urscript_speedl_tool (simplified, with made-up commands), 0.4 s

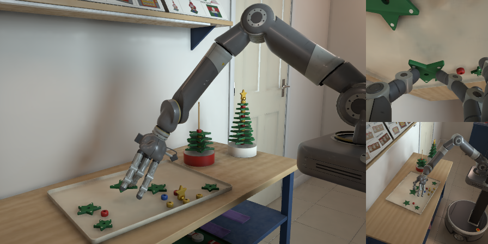R -184 402 1016, -55 83 -10, 18 1 -98, 28, tips 0 -25 176, 30 98 175, 0 26 178, -30 98 175. Base. Camera 482, 0 20 98, 100 1 0

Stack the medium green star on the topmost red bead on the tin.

speedl(in_tool([0.007, -0.116, -0.201, 0.19, 0.00, 0.29]), a=5)
rq_move(232)
set_thumb([0.000, 0.013, -0.008])
set_index([0.000, -0.007, 0.002])
set_middle([0.000, -0.022, -0.012])
set_ring([0.000, -0.006, 0.002])
set_base([0.000, 0.000, 0.000])
